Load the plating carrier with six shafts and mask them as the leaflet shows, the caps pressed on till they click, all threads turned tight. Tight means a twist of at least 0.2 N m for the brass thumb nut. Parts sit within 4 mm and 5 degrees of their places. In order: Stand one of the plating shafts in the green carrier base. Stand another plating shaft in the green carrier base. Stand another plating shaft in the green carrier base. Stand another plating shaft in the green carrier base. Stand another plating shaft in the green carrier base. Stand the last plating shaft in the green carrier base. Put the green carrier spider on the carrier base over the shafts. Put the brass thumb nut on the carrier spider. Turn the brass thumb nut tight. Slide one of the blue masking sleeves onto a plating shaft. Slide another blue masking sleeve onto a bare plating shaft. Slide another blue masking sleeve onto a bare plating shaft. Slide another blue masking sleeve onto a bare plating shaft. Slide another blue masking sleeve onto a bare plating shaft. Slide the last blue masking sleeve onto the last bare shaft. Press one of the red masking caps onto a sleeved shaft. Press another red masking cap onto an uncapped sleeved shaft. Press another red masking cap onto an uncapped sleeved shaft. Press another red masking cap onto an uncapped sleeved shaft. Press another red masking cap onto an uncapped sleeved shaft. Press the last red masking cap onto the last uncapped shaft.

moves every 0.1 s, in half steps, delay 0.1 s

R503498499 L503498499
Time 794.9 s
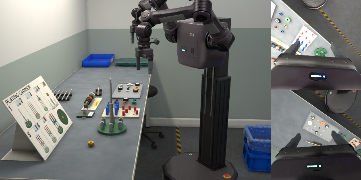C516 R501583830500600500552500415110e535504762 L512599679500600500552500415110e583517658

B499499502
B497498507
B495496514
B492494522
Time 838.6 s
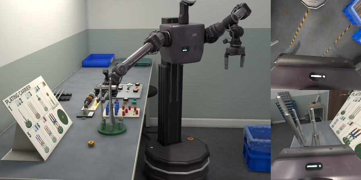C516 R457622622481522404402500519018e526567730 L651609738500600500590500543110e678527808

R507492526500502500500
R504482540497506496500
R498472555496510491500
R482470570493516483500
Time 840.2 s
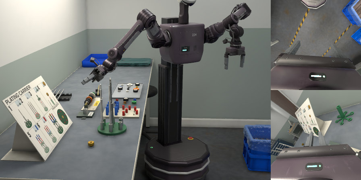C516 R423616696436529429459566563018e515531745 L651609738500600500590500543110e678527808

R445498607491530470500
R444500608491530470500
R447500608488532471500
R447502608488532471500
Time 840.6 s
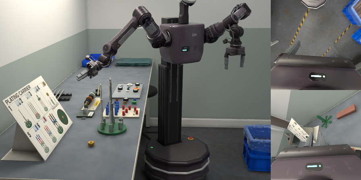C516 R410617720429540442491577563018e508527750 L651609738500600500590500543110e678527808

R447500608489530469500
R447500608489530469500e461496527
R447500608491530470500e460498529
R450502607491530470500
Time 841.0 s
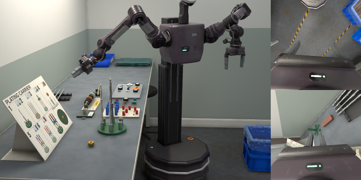C516 R398617743428552455523580555018e500527756 L651609738500600500590500543110e678527808

R450502607489530469500
R450502607488530471500e454522519
R452504606488530471500e453536512
R456512599491530470500e450542515
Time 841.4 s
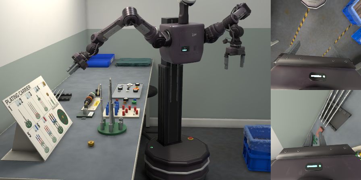C516 R387618766432565466553576539018e489531760 L651609738500600500590500543110e678527808

R461524588491530470500e448554514
R471548569489530469500e450560515
R481572551488530471500e454566515
R488588532490528475500e460562516
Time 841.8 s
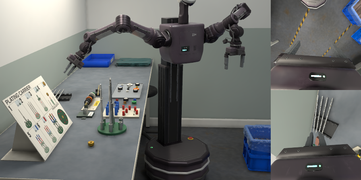C516 R380629781442577474576563518018e478544764 L651609738500600500590500543110e678527808

R493590519491524478500e469562513
R493576510493518483500e472554515
R491556509497512489500
R491532504
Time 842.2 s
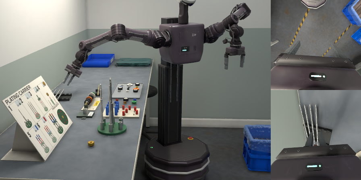C516 R378646784450584479585552504018e472556767 L651609738500600500590500543110e678527808

R494516504
hold
hold
hold
hold
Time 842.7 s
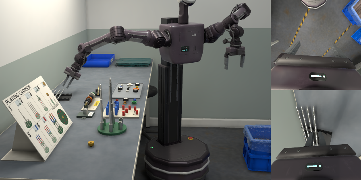C516 R377649784450584479585552504018e471557768 L651609738500600500590500543110e678527808

hold
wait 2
R497504501498500499500
R494512499
R487526500
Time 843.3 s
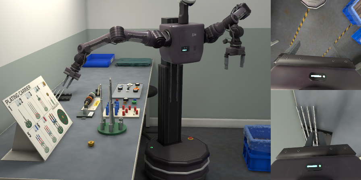C516 R377650784450584478585552504018e471559769 L651609738500600500590500543110e678527808

R480534499497500501500
R479538498
R480534499
R484526501
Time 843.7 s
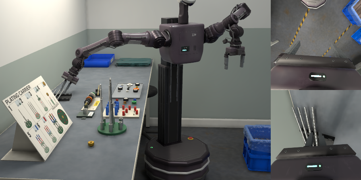C516 R372658783450584477585552503018e468566772 L650609738500600500590500543110e678527808

R489516503
hold
hold
R499498502
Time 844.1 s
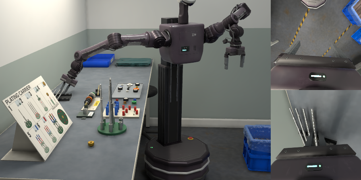C516 R371660783450583477585552503018e467569774 L651609738500600500590500543110e678527808

R500498500500500500482
hold
hold
hold
hold
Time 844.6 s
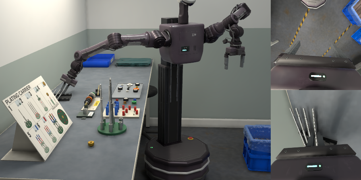C516 R370660783450584477585552503010e467569774 L651609738500600500590500543110e678527808

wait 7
R501488503
R502476501
R506458492501496503500
R515442483504492506500
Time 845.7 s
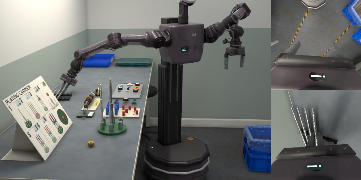C516 R371657783450584478585552504010e468566772 L650609738500600500590500543110e678527808

R527434465507482513500
R540434449512474520500
R553438433517468524500
R560440423518464525500
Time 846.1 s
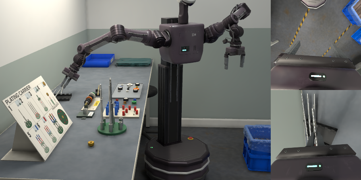C516 R377644773444579475577561521010e477548763 L651609738500600500590500543110e678527808

R562442419518462527500
R560442418518462527500
R559442420518462527500
R561440421518462527500
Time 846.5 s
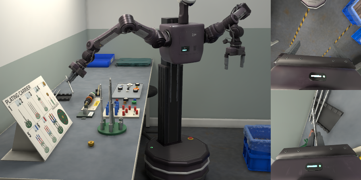C516 R391631755436571469553569550010e494536752 L651609738500600500590500543110e678527808

R562440419518462527500
R563440418519462528500
R563442418519462528500
R564446418518462527500
